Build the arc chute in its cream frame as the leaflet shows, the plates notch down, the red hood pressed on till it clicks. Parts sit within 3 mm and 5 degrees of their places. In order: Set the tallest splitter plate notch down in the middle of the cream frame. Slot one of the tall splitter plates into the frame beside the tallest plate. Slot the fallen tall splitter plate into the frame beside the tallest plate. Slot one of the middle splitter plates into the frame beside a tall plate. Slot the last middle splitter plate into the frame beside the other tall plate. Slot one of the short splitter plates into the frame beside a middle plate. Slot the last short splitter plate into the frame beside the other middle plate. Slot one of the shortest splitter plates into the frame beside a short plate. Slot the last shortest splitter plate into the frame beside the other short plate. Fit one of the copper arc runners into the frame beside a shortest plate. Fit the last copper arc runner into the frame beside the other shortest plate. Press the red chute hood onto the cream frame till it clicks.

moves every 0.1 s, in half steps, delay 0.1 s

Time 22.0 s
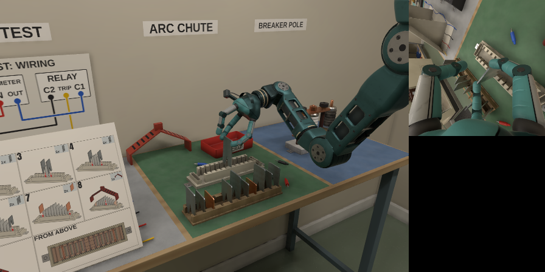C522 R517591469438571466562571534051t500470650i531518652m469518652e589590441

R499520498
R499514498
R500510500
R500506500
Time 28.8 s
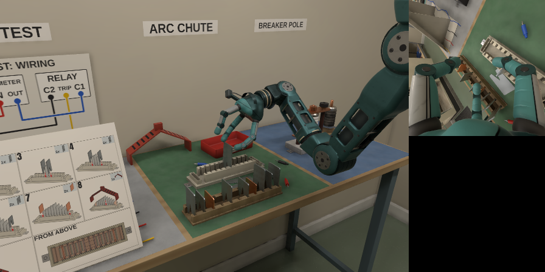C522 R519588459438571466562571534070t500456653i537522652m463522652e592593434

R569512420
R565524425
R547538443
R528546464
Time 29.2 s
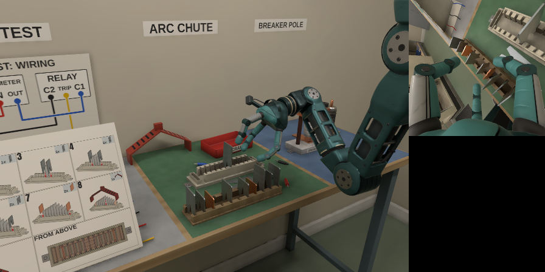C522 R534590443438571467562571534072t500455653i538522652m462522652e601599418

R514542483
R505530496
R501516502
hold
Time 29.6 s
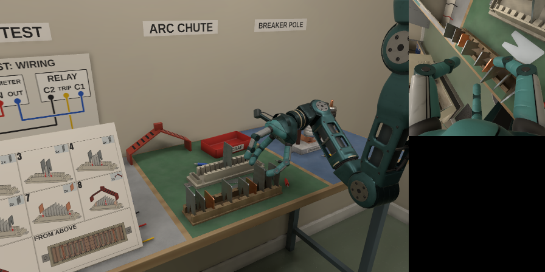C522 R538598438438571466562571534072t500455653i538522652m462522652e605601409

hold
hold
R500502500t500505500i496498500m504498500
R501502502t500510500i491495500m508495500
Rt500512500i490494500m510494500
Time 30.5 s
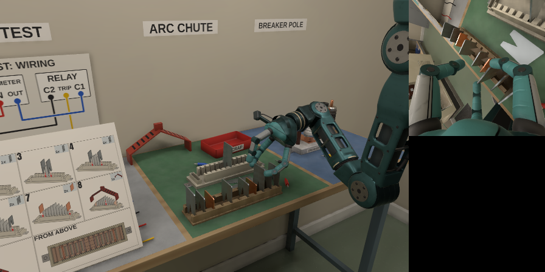C522 R538599438438571466562571534055t500466651i532518652m469518652e605601409

Rt500504499m510494497
R500490500
R500476500
R497456503
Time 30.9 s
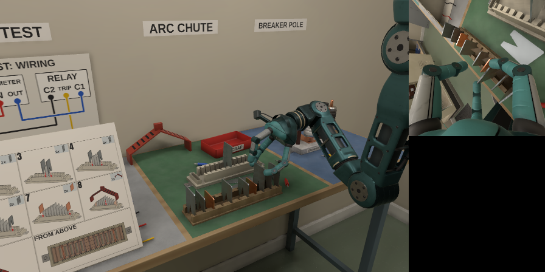C522 R538598438438571466562571534050t500471650i531518652m469518652e605601409

R489442512
R468444531
R447458550
R432478565
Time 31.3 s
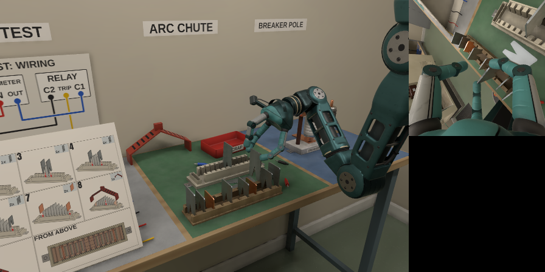C522 R533587443438571466562571534050t500471650i531518652m469518652e601599418

R429494573
R435506573
R444512570
R458514559
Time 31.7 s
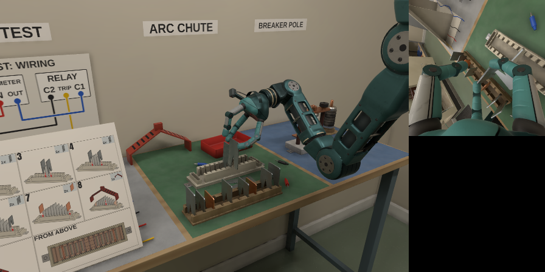C522 R519586457438571465562571534050t500471650i531518652m469518652e592594433

R469512548
R480508531
R488504521
hold
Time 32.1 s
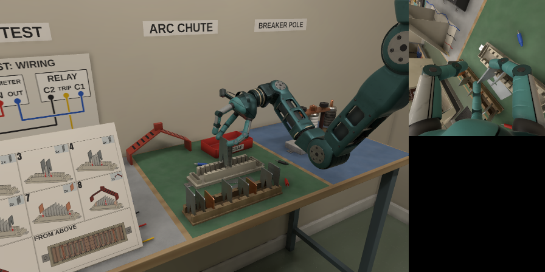C522 R513588466438571465562571534050t500471650i531518652m469518652e588590440

R499500503
hold
hold
hold
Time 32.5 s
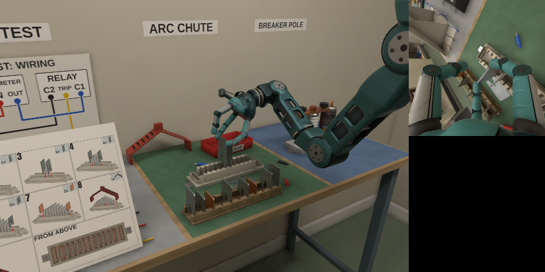C522 R513589467438571466562571534050t500471650i531518652m469518652e587589441

hold
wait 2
R502504499
R503508501
R503512501
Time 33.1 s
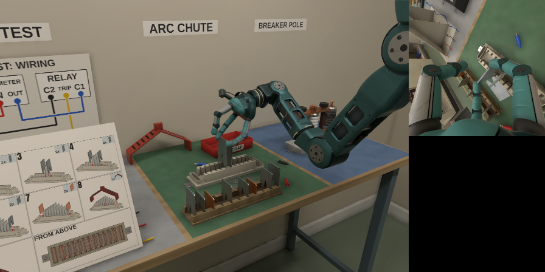C522 R513589467438571466562571534050t500471650i531518652m469518652e587589440

R501514502
R500520500
R499526498
R499526498
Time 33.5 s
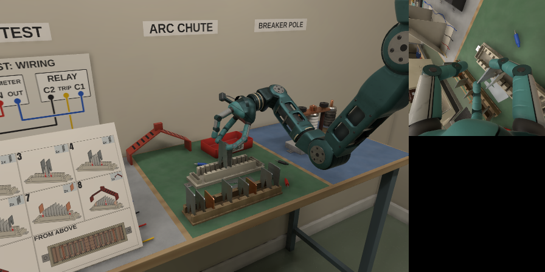C522 R513593467438571466562571534050t500471650i531518652m469518652e588590439

R499520498
R500514500
R500512500
hold
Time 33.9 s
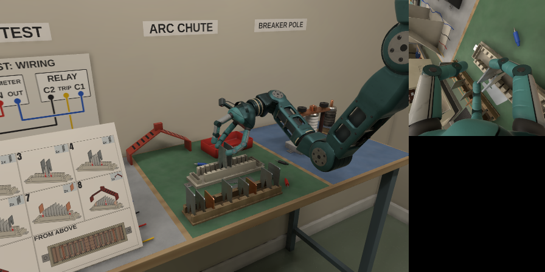C522 R513597467438571466562571534050t500471650i531518652m469518652e589591438

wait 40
Rt500499500i491495497m509495497
Rt500496501i495497499m505497499
Rt500491502i501500500m499500500
Rt500490502i504502500m496502500
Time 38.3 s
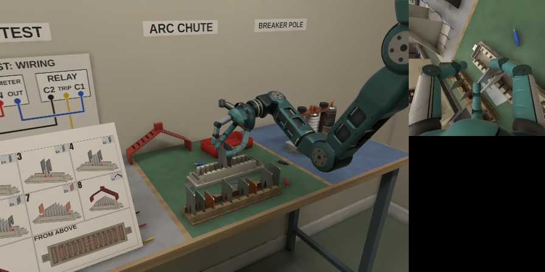C522 R513598467438571466562571534052t500469650i531518652m469518652e589591438

Rm496502500
Rt500496501i503502501m496502501
R500496500i502501500
R500484500m499500500
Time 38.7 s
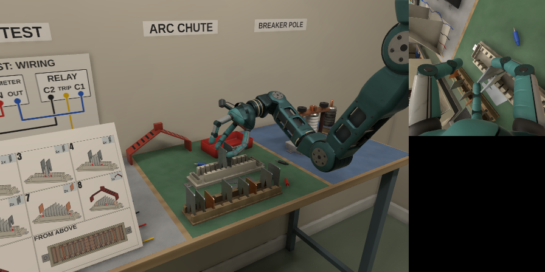C522 R513597467438571466562571534064t500460652i535520652m465520652e589591438

R500472500503500501500t500499500
R499466498511496501500
R500464494521494502500
R500468487530492501500
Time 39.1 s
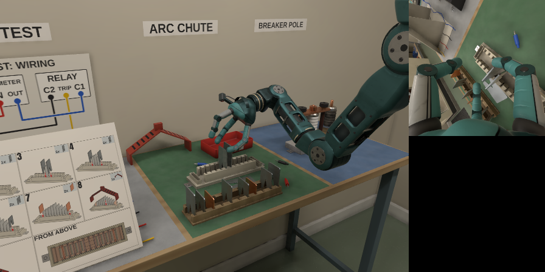C522 R513592467438572469561569539065t500459653i536521652m465520652e588590439

R502478480532488501500t500504500i497498500m503498500
R504488480529488499500t500505500i496498500m504498500
R505496477527490498500t500505500m504498500
R505502477526490496500t500505500i496498500m504498500
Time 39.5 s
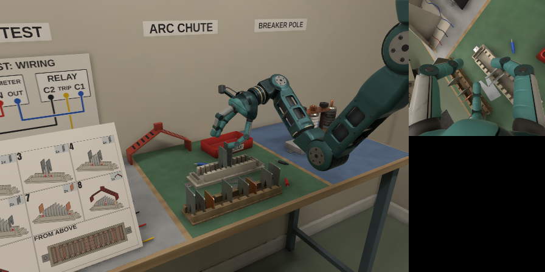C522 R514588464440578481558558557059t500463653i533519652m467519652e586590438

R505506477525490494500t500505500i496498500m504498500
R505510477525490494500t500505500i496498500m504498500
R505516477525490492500t500505500i496498500m504498500
R504518478525490492500t500505500i496498500m504498500
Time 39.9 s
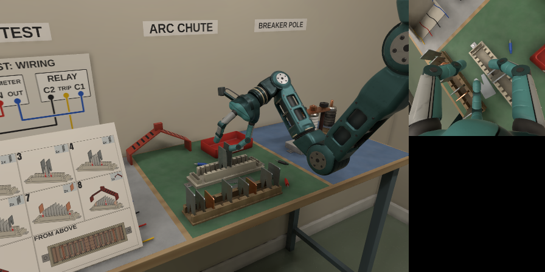C522 R515590459444583492555544571048t500469653i529517652m472516652e586591435

R502522480524492490500t500505500i496498500m504498500
R502526480524494490500t500505500i496498500m504498500
R500528481524494488500t500505500i496498500m504498500
R499530484526494488500t500505500i496498500m504498500
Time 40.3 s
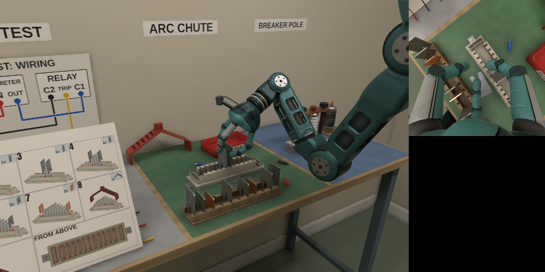C522 R515595455450587504553526580038t500475653i525514652m476514652e585593430

R497534484525494486500t500505500i496498500m504498500
R495536485523494486500t500505500i496498500m504498500
R496536487521494487500t500505500i496498500m504498500
R496538489519496486500t500505500i496498500m504498500
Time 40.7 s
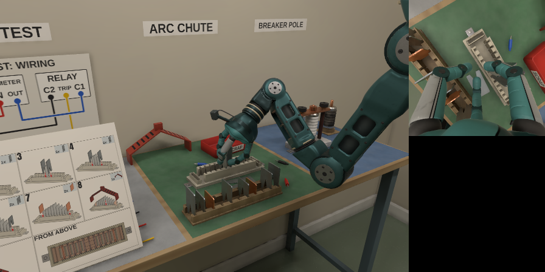C522 R515602452459589518551507586027t500481653i520512652m480511652e584595424

R498540492517498486500t500505500i496498500m504498500
R499540496513500488500t500505500i496498500m504498500
R499540498511502488500t500505500i496498500m504498500
R501540497510504491500t500505500i496498500m504498500
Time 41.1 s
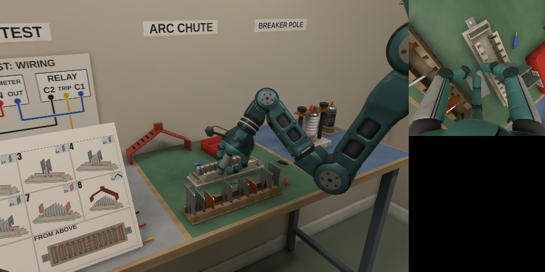C522 R515610451467590528550492586016t500488653i516509652m485509652e585596419

R503538497508504493500t500505500i496498500m504498500
R504534499505504496500t500505500i496498500m504498500
R502530499504504499500t500504500i496498500m504498500
R502524499502502499500i496498500m504498500
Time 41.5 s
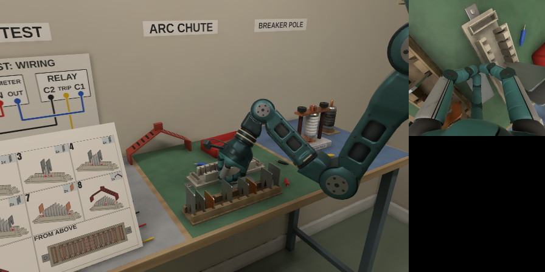C522 R515618451472590533552485584005t500494653i512507652m489506652e587597416

R502516499502502499500i496498500m504497500
R509508501507508502500i496497500m505497500
R516502503509514503500i495497500m505497500
R523502507508514500500t500502499i496498499m502499499
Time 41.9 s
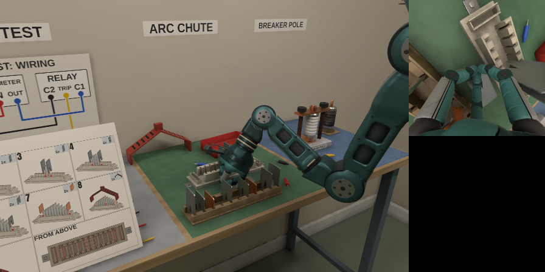C522 R517621451473589538556482581000t500494653i509505653m493504653e590598414

R529502514505510496500t500506497i494497496m506497496
R533502517496502493500t500509495i490494494m510494494
R535502518487494493500t500511494i487493492m513492492
R535500518480490498500
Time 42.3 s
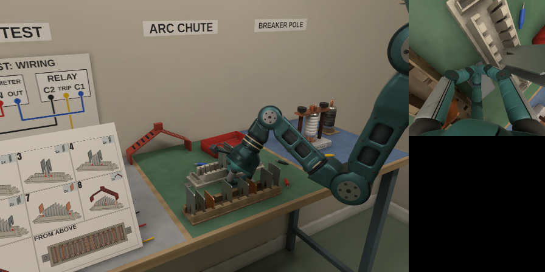C522 R523621454477589539559481578000t500494653i507504653m493504653e593599412

R535500518476490503500
R536502522476492510500
R537502524479496513500
R534502523488504510500
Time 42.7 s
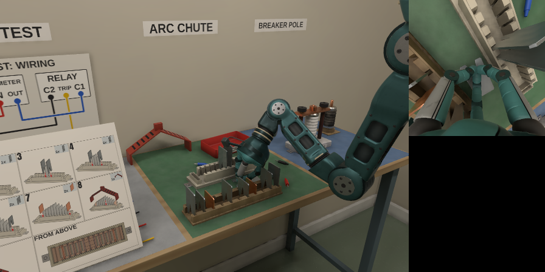C522 R530621458471593523554496584000t500494653i507504653m494504652e594599416

R533502519497508505500
R531502518508512498500t500507496i493496496m507496496
R530502516514514491500t500504498i496498498m504498498
R528504516516514491500
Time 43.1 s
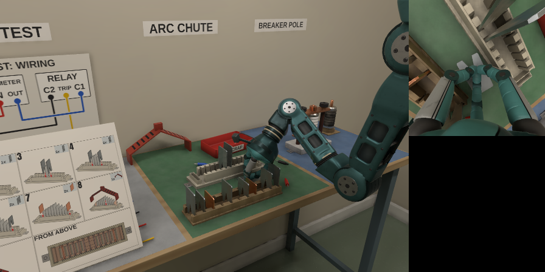C522 R537620462470592525559497581000t500494653i507504653m494504652e598599415

R526504517512510492500
R523504514505506496500t500504497m503498498
R518502511500504500500
R511494507497504503500
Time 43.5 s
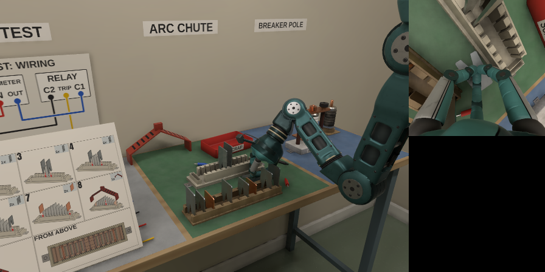C522 R542620464475591533564490576000t500493653i508504653m494504652e600600413

R506488505495508506500t500503498i497498497m502499498
R505484503491514511500t500491500i506503499m493504500
R508484504486518517500t500475501i520511501m479512501
R509484503485522519500t500468500i526515501m472516501
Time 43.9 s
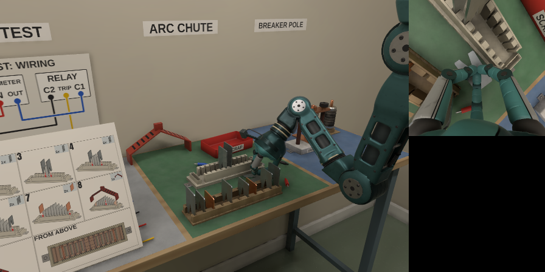C522 R543618465472591530570498572006t500489652i510505652m490506652e601600413

R511486503483522518500t500475499
R511486503481520519500t500488499
R511486507481518519500i509505500m496502500
R511488507478518515500i507504500
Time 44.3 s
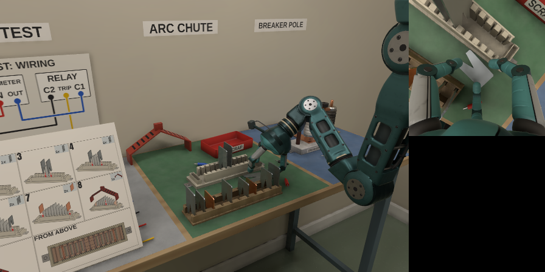C522 R545615466463590523579517559061t500460652i531518653m465520653e603600412

R513490507477518514500
R514490504475516514500t500501500m500500499
R516492503475514514500i499499500m501500499
R516492503473512515500
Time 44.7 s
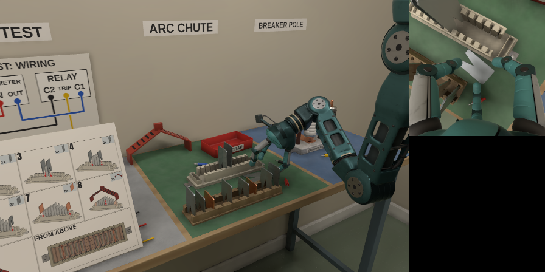C522 R548613466456589512582535545065t500460652i536521652m465520653e604600412

R516494503473512513500
R515496502472510511500
R513500502474510510500
R511504503475510508500
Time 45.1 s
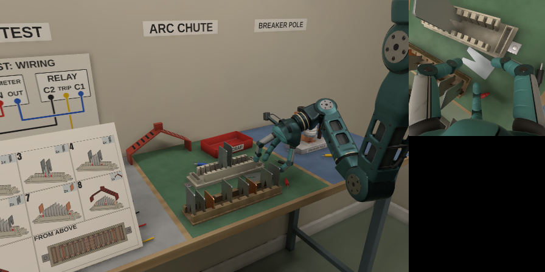C522 R551611466448585499581550530063t500460652i535520652m466520652e605600414

R509508501477508507500
R506508500482506503500
R504506501490504501500
hold
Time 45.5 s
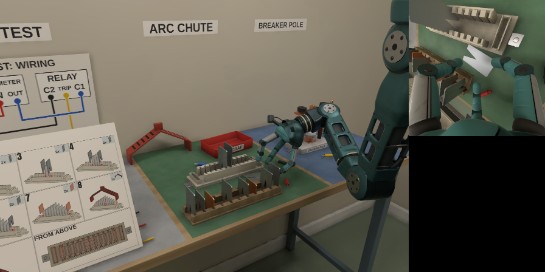C522 R552613466444582489580557517063t500460652i535520652m466520652e606600415

hold
hold
R496498499506496500500t500504500i497498500m503498500
R491498497514492498500t500505500i496498500m504498500
R486496496522488495500t500505500i496498500
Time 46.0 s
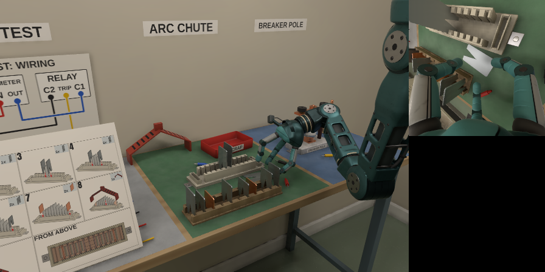C522 R552613466444582489580557518062t500461652i534520652m466520652e606600415

R484494495525484494500t500505500i496498500m504498500
R484494495525484494500t500505500i496498500m504498500
R484494495527484494500t500505500i496498500
R484496495527484494500t500505500i496498500m504498500
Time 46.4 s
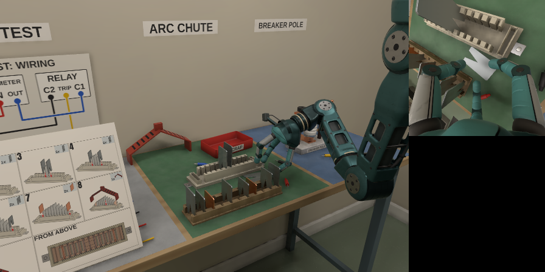C522 R549612466448585498580549535050t500468652i529517652m471517652e605600415

R482496495525482492500t500505500i496498500m504498500
R481498493525482492500t500505500i496498500
R481498493525482492500t500505500i496498500m504498500
R481500493525484492500t500505500i496498500m504498500
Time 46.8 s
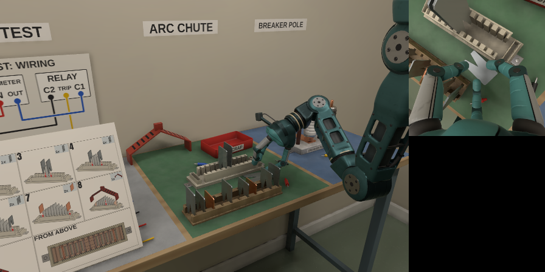C522 R546611465453588509576536554039t500474652i525514652m475514652e604600415

R480502496525484492500t500505500i496498500
R481504493524482490500t500505500i496498500m504498500
R481508493524482488500t500505500i496498500m504498500
R481510493523482486500t500505500i496498500
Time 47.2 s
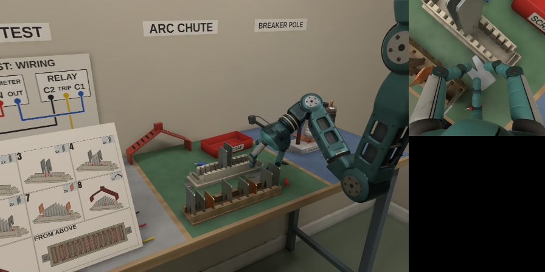C522 R542612464456588519570520568029t500480652i521512652m479512652e602600414

R481514493520482485500t500505500i496498500m504498500
R483518493519484481500t500505500i496498500m504498500
R486522494517486480500t500505500i496497500m504498500
R489526497514488479500t500505500i496497500m504498500
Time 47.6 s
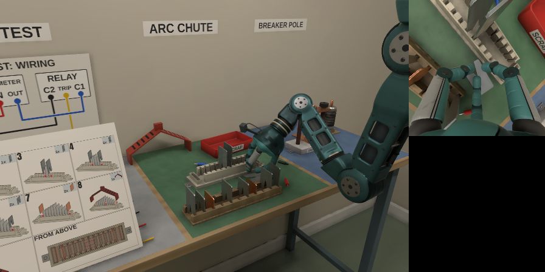C522 R538615463464589528562501578018t500486652i516509653m483510652e600600414

R493526498511490482500t500505500i496497500m504498500
R496522499507496489500t500505500i495497500m504498500
R500518500503500495500t500505500i495497500m504498500
R508510504501506496500t500503500i495497500m504498500
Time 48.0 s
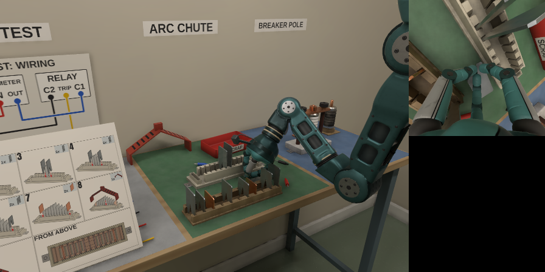C522 R536620463473590533556487582007t500493652i511507653m488507652e598599414

R517504507500512494500i495497500m503498501
R526502511502516493500i494497499m502499501
R531502513500520492500m503498501
R534504514500520494500i497498498m502499500
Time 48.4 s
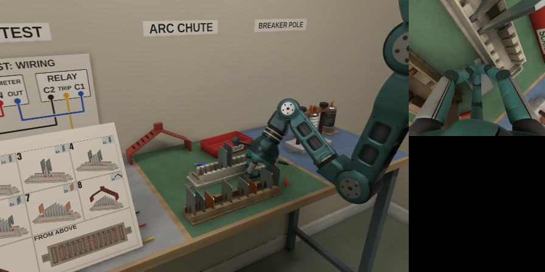C522 R539621464479591536561483577000t500493653i508505654m493504652e598600413

R535504516501518496500t500506497i492496496m504498498
R536504516501516497500
R535504516501514497500
R529504512499510498500m503498498
